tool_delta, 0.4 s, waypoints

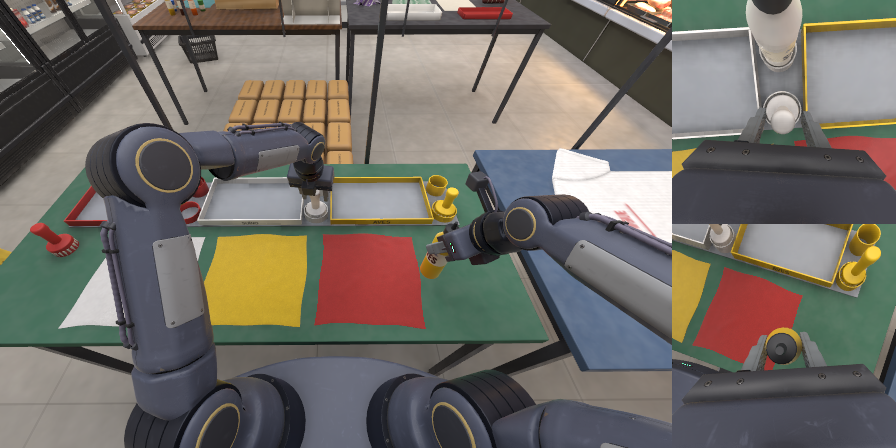R 221 466 310, -20 88 43, 92 0 40, 45. L -59 560 540, 4 97 25, 99 0 -14, 52. Base. Head 0 52. Camera 648, 0 79 61, 100 0 0

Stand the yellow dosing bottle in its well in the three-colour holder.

R559533469493500512497 L496485428501501498540 B500500500 E499500
